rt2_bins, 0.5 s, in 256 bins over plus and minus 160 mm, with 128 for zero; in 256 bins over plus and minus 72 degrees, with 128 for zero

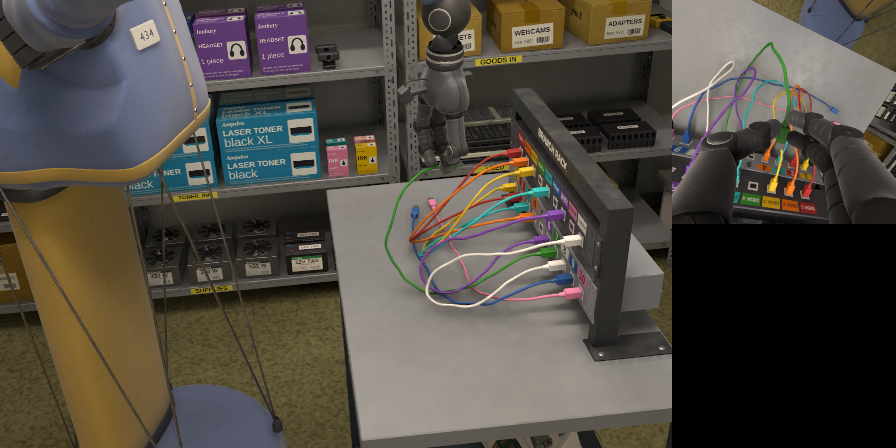R 701 -83 213, -4 9 -100, -58 81 9, 5, tips 0 -14 176, 15 12 177, -15 15 178. Base. Camera 880 -1337 802, -25 83 -49, 96 25 -7

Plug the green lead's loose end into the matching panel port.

0 201 153 111 130 130 114 255 128 128 128 128 128 128 128 128 128 128 128 128
